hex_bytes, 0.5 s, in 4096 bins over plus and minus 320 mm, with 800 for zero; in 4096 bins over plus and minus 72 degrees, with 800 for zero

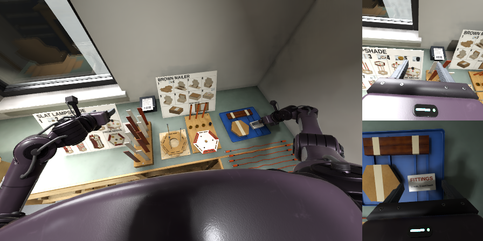R 557 724 436, -9 95 29, 96 0 29, 100. L -359 454 329, -12 59 80, 99 0 14, 74. Base. Head -8 58. Camera 788, 0 85 53, 100 0 0

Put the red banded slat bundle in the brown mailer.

7BF7F78E37F68067F847C800800802800800800536800800800800800
